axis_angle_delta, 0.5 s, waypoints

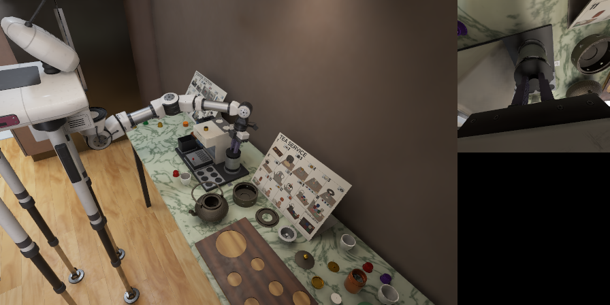R 818 -248 153, -20 1 -98, -1 -100 -1, 20. Base. Camera 193 -1096 964, 45 64 -62, 84 -54 4

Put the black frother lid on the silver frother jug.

position: 0.0 0.1 -0.7; rotation: -1.00 0.00 0.00 0.7; gripper: 1.2
base: 0.0 0.0 0.0
